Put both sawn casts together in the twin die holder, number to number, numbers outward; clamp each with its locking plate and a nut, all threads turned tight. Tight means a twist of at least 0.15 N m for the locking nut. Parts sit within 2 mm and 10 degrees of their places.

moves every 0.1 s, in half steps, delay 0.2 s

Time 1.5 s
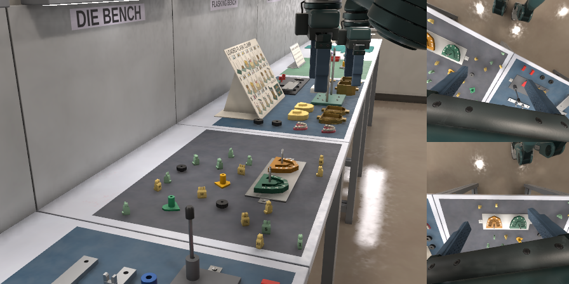C519 R585555528499600500486500401110e646529560 L545541454501600501487501401110e556504380

B517462486
B517461485
B518461484
B518460484
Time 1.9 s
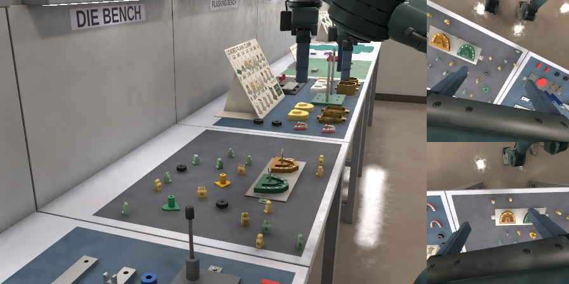C519 R584555547499600500482500402110e646529575 L541541474501600501483501401110e549504399

B519459484
B519459484
B519459484
B518460484
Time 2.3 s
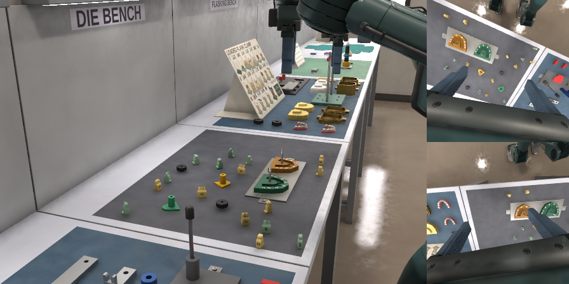C519 R585555568499600500477500403110e648529593 L539541497501600501479501402110e543504422

B518460484
B518461485
B517462485
B516464486
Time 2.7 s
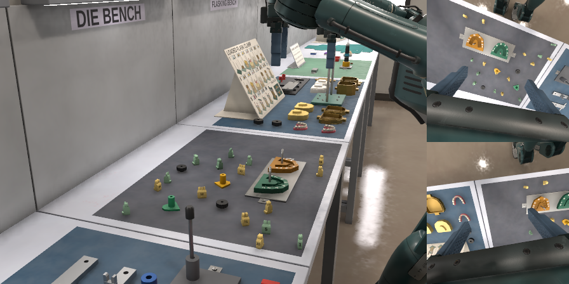C519 R586555589499600500473500404110e651529610 L537541520501600500474501403110e537504445

B516466486
B515468487
B514469488
B513472489
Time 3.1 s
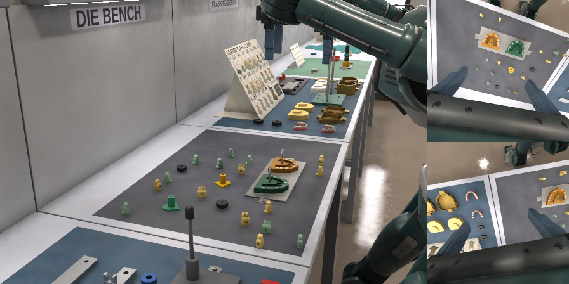C519 R588555605499600500469500405110e654529626 L536541538501600500470501404110e534504465

B512475490
B511478491
B509480493
B508483494
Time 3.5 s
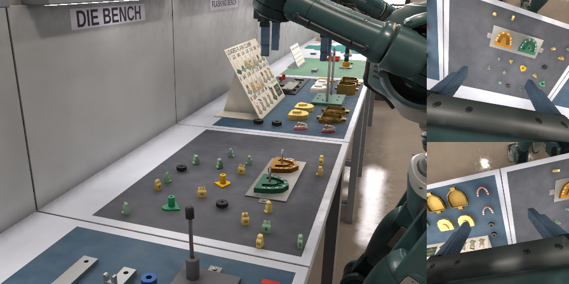C519 R590555621499600500466500406110e657529639 L536541556501600500467501406110e531504482

B506486495
B505489495
B503493497
B502496498
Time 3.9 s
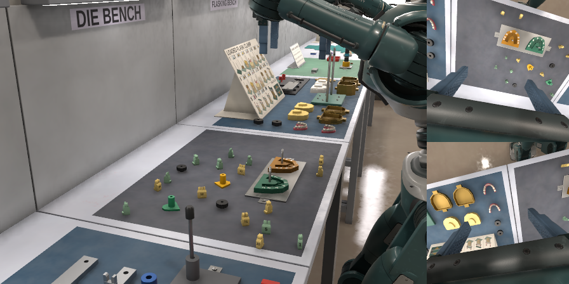C519 R592555629499600500464500407110e658529646 L536541565501600500465501406110e530504492

hold
hold
hold
L490514486500498500460
L478532470500494500460
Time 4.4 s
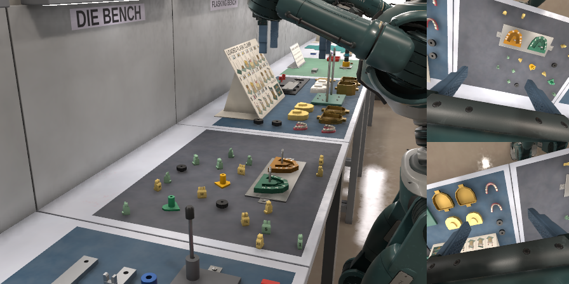C519 R592555630499600500464500407110e659529648 L536541567501600500465501406110e529504495

L456558442500488500460
L440580420500484500460
L429596401500480500460
L426604396500478500460e472552390
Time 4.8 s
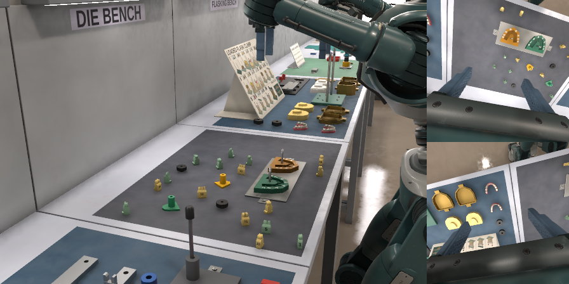C519 R592555631499600500464500407110e659529648 L532548561500600500469500405091e526507488

L425606394500478500460
L424604396500478500460
L422604395498478499467
L422604395498480499500
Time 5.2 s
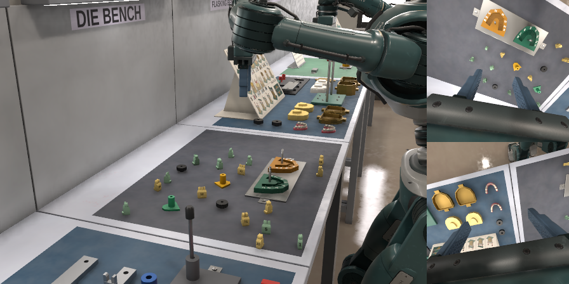C519 R592555630499600500464500407110e659529648 L517569539500600501484501401055e520519465

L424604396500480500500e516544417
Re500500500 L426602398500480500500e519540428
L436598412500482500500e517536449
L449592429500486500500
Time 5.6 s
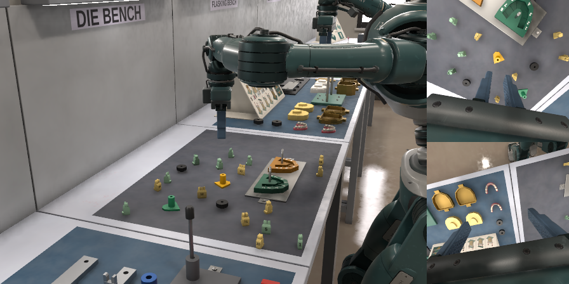C519 R592555630499600500464500407110e659529648 L503589519501600500497500400023e521530445

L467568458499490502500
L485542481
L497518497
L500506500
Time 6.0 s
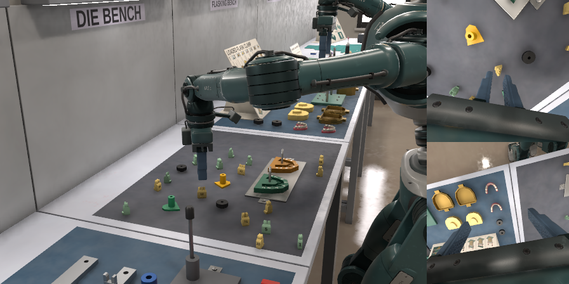C519 R592555630499600500464500407110e659529648 L490610501501600500510500401022e524538437

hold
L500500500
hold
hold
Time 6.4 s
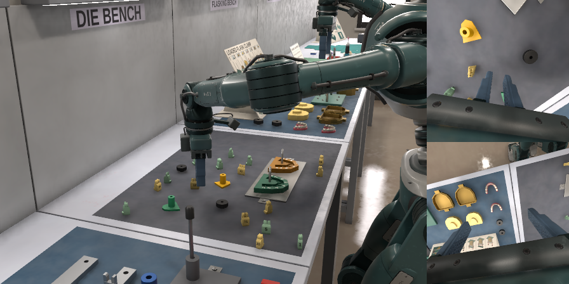C519 R592555630499600500464500407110e659529648 L490612500500600500511500401022e524539437

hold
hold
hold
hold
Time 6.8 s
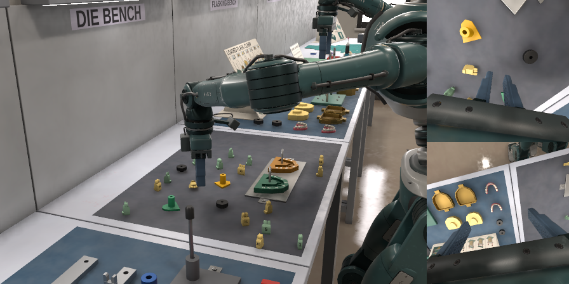C519 R592555630499600500464500407110e659529648 L490612500500600500511500401022e524539437

L497494503501512504511
L494488506501526511500
L489486515501550521500
L486490523505570529500
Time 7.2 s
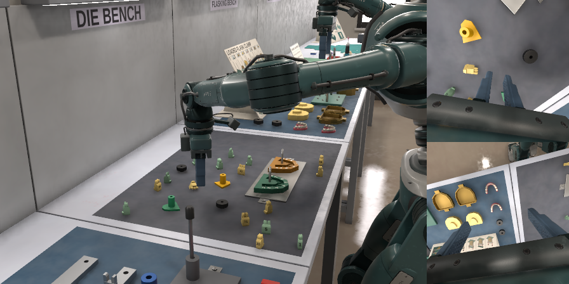C519 R592555630499600500464500407110e659529648 L490612501499600500508500400027e524539437

L485494527510584533500e510494476
L486498529516590535500e519498462
L489498534523592533500e522510459
L493500535529590528500e521510462
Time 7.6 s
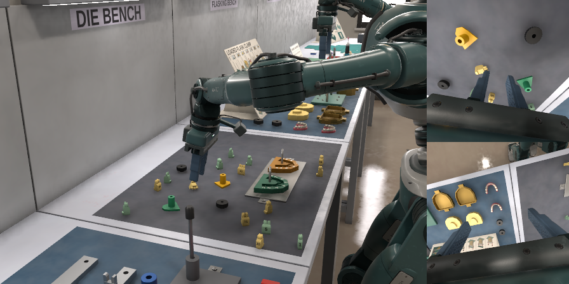C519 R592555631499600500464500407110e659529648 L487610505482598508462500407033e526538434

L494512532529582520500e518520470
L495516530527572515500e511522485
L497524522522558511500
L499522516518544508500
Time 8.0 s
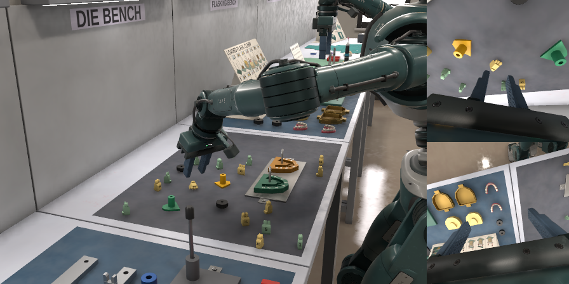C519 R592555630499600500464500407110e659529648 L485611512477589539414501448033e530540427

L501516511513528506500
hold
hold
hold
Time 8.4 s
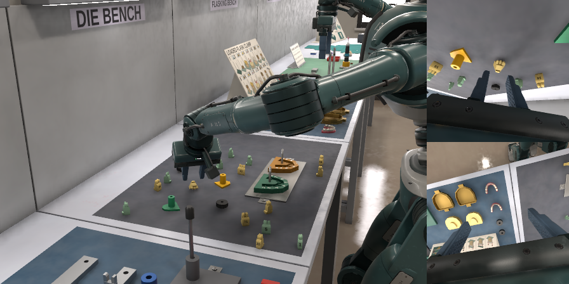C519 R592555630499600500464500407110e659529648 L484615515488582556402500479033e531545426

hold
L500508500
L500516500
L500520500
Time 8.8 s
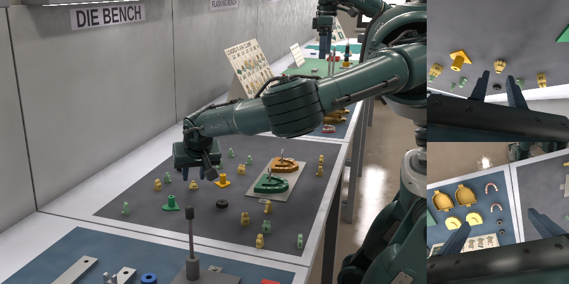C519 R592555630499600500464500407110e659529648 L485615515488581557402499480033e531545426

L500518500
L500516500
L500514500
L500510500
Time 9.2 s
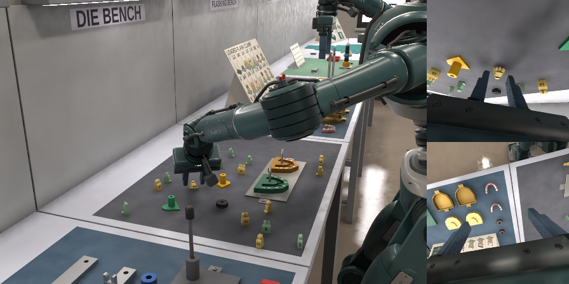C519 R592555630499600500464500407110e659529648 L485619515488581557402499480033e531547427

hold
L500502500
L500500500498500499467
hold
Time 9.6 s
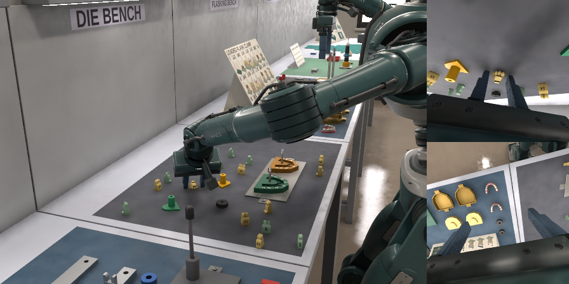C519 R592555630499600500464500407110e659529648 L485621515488581557402499480033e531548427

hold
hold
hold
hold
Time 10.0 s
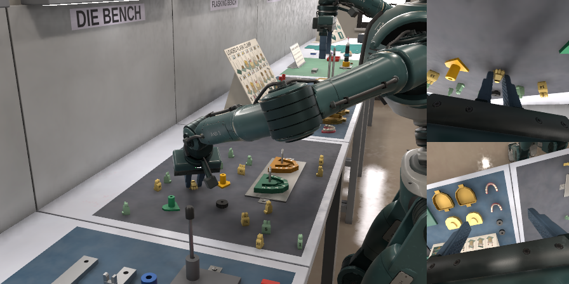C519 R592555630499600500464500407110e659529648 L485620515488582556402499480017e531548428

hold
hold
L504496499492508498500
L507482498484516497500
L511466497468530496500
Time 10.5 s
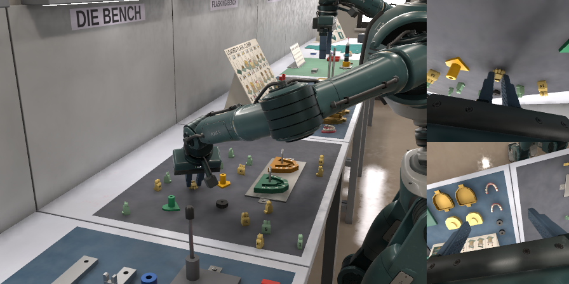C519 R592555630499600500464500407110e659529648 L485620515488582557402499480015e531548427

L511448497460540500500
L509462499471530499500
hold
hold
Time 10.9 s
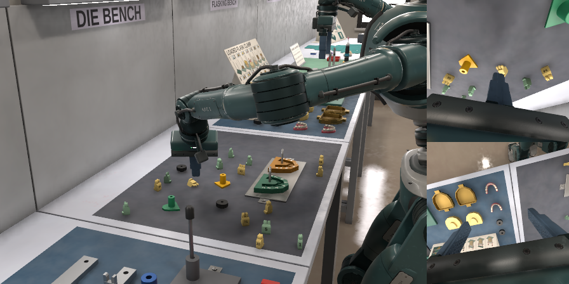C519 R592555631499600500464500407110e659529648 L487611515501592538400499503000e527542433

L501500498496510501532
L503500499489524503500
L503500497479546506500
L502502492470566509500
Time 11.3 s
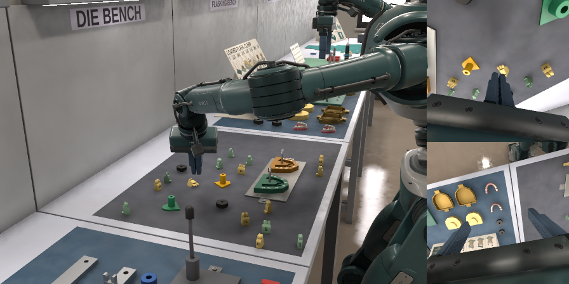C519 R592555630499600500464500407110e659529648 L487611515503594535400500507002e525541435

L501502492465578516500
L498502493466582521500e483478553
L496502494469584526500
L493500496473586531500
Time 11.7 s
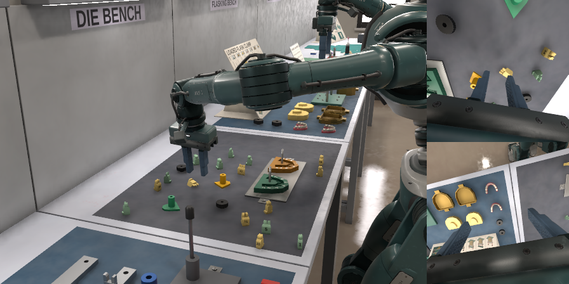C519 R592555630499600500464500407110e659529648 L488612514506599510416500555032e522539444

L492500498478586535500
L490500499484584537500e501480492
L489498503492584539500e504482476
L491498508497584541500e508490461
